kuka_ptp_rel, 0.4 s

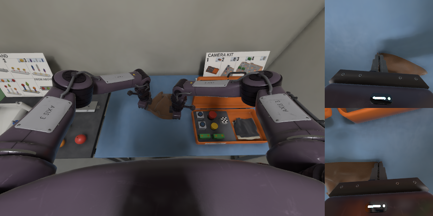R joints 75 21 -113 76 -59 -7 63, 483 -109 13, 0 0 -100, -99 14 0, 2. L joints 78 7 -118 54 -59 6 32, 556 86 28, 0 0 -100, 95 -32 0, 2. Torso joints 877. Base. Head -3 58. Camera 125 -3 723, 52 -3 -85, -5 -100 0

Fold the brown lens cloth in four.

R: GRIP(0.0)
L: PTP_REL {A1 1.76, A2 -0.72, A3 -4.21, A4 1.20, A5 2.59, A6 2.74, A7 2.89}
L: GRIP(0.5)
